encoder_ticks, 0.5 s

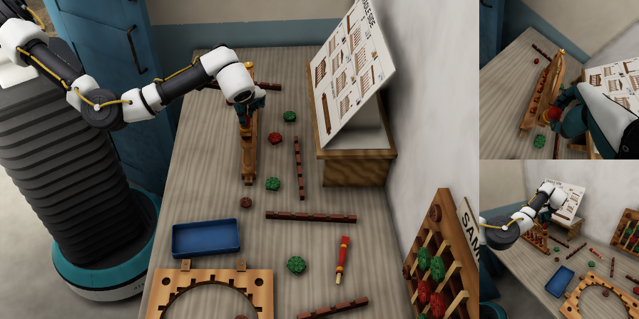R joints 29 58 73 82 -87 -54, 461 -541 249, 0 -1 -100, 73 68 0, 25, tips 15 26 124, 24 67 126, 6 65 126, -10 41 58, -22 41 53. Torso joints 448. Base. Camera 12 -1304 1024, 33 60 -73, 84 -54 -6
2373,2706,2874,2982,1055,1428,25,15,26,124,24,67,126,6,65,126,-10,41,58,-22,41,53,448,0,0,2048

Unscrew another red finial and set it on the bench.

2637,2586,2587,2814,789,1035,10,16,31,123,23,60,124,6,60,124,-10,41,58,-21,41,53,448,0,0,2048
